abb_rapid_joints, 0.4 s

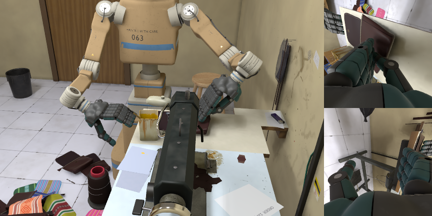R joints 43 12 58 67 -88 -83, 632 -34 691, 0 82 -58, 0 58 82, 140, tips 0 -84 180, 43 81 183, 14 81 183, -14 81 183, -43 81 183. L joints 42 46 69 78 -99 -70, 633 351 811, 15 -58 -80, -19 78 -60, 0, tips 0 -10 182, 43 -22 197, 14 -22 197, -14 -22 197, -43 -22 197. Torso joints 362. Camera 1755 302 1419, -88 -11 -47, -13 99 0
T_ROB_R: MoveAbsJ [42.9,11.8,57.7,67.2,-87.7,-82.7], vmax, fine, tool0;
T_ROB_R: g_MoveTo 139.7;
T_ROB_R: Set_thumb [0.0,-84.3,180.5];
T_ROB_R: Set_index [42.7,81.2,183.4];
T_ROB_R: Set_middle [14.2,81.2,183.4];
T_ROB_R: Set_ring [-14.2,81.2,183.4];
T_ROB_R: Set_little [-42.7,81.2,183.4];
T_ROB_L: MoveAbsJ [42.0,45.7,68.5,78.0,-99.4,-70.2], vmax, fine, tool0;
T_ROB_L: g_MoveTo 0.0;
T_ROB_L: Set_thumb [0.0,-10.1,181.7];
T_ROB_L: Set_index [42.7,-22.1,196.9];
T_ROB_L: Set_middle [14.2,-22.2,196.9];
T_ROB_L: Set_ring [-14.2,-22.2,196.9];
T_ROB_L: Set_little [-42.7,-22.1,196.9];
Set_torso [362.0];

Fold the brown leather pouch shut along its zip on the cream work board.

T_ROB_R: MoveAbsJ [42.9,11.8,57.6,67.3,-87.7,-82.8], vmax, fine, tool0;
T_ROB_R: g_MoveTo 139.8;
T_ROB_R: Set_thumb [0.0,-84.8,180.6];
T_ROB_R: Set_index [42.7,80.9,184.0];
T_ROB_R: Set_middle [14.2,80.9,184.0];
T_ROB_R: Set_ring [-14.2,80.9,184.0];
T_ROB_R: Set_little [-42.7,80.9,184.0];
T_ROB_L: MoveAbsJ [41.5,45.2,67.9,77.4,-98.7,-71.2], vmax, fine, tool0;
T_ROB_L: Set_thumb [0.0,-40.6,160.2];
T_ROB_L: Set_index [42.7,-17.2,196.4];
T_ROB_L: Set_middle [14.2,-15.2,195.6];
T_ROB_L: Set_ring [-14.2,-15.2,195.6];
T_ROB_L: Set_little [-42.7,-17.1,196.4];
